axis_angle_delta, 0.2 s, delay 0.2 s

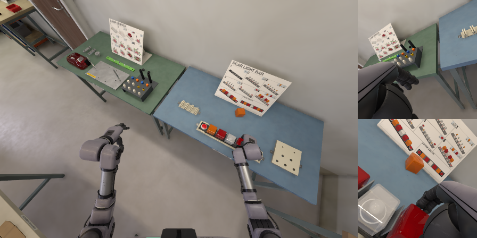R 406 -434 72, -3 -9 -100, 87 -50 2, 50, tips 15 14 124, 23 79 125, 5 79 126, -12 42 56, -28 39 51. L 400 309 232, 0 0 -100, -100 0 0, 96, tips 15 12 123, 26 -105 124, 5 -106 125, -16 -106 122, -40 -102 103. Base. Head 0 66. Camera 220 0 892, 41 0 -91, 0 -100 0

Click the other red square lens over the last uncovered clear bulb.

right position: -0.1 0.1 -0.6; rotation: 0.25 -0.97 0.04 4.9; gripper: 3.6; thumb: 0.2 2.7 -0.5; index: -0.1 -1.3 -0.2; middle: 0.0 -1.4 -0.3; ring: 0.0 0.0 0.0; little: 0.0 0.0 0.1
left position: 0.0 0.0 0.0; thumb: 0.0 0.0 0.0; index: 0.0 0.0 0.0; middle: 0.0 0.0 0.0
base: 0.0 0.0 0.0
